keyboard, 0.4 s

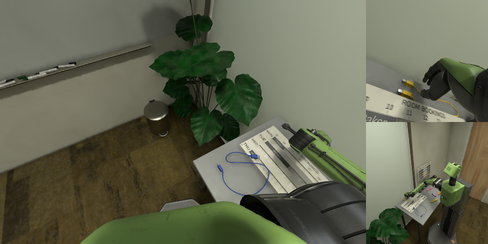R 565 637 291, 30 95 6, 90 -31 30, 20, tips 15 30 125, 24 64 125, 7 64 126, -10 40 66. Base. Head -9 57. Camera 702, 0 84 54, 100 0 0

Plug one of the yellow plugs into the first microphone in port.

> d31 f20 w16 i3 j2 x1
